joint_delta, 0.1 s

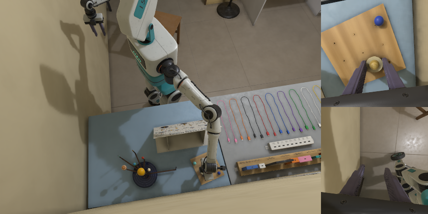R joints 84 110 -65 128 -76 104 -41, 240 -460 301, 0 0 -100, -87 49 0, 52. L joints 86 100 -132 57 -60 53 -79, 138 758 22, 0 0 -100, 42 91 0, 42. Torso joints 399. Base. Camera 393 752 1395, -18 -37 -91, -85 53 -5

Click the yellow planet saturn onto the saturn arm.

R500501499500500499499500 L491514537513471516510490 B500500500
